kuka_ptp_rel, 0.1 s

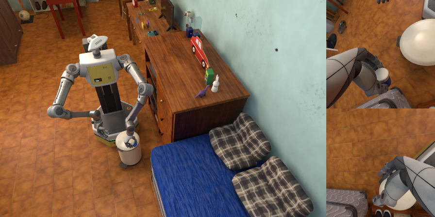R joints 67 41 -125 120 3 -61 -95, 493 -83 593, 68 58 -45, -13 -50 -86, 59, tips 12 13 134, 25 88 136, 6 89 135, -11 89 131. L joints 84 33 -124 90 73 -26 -3, 638 137 576, 15 45 -88, -8 89 45, 38, tips 14 -21 134, 25 -76 136, 7 -76 135, -11 -70 131. Torso joints 584. Camera 1747 93 2315, -63 19 -76, 29 96 0

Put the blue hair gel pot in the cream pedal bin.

R: PTP_REL {A1 -0.17, A2 -0.10, A3 0.19, A4 -0.17, A5 0.07, A6 -0.01, A7 -0.15}
L: PTP_REL {A1 -0.15, A2 0.00, A3 -0.05, A4 -0.09, A5 -0.19, A6 0.09, A7 0.07}
L: GRIP(23.4)
SET_torso({t1 -7.1})
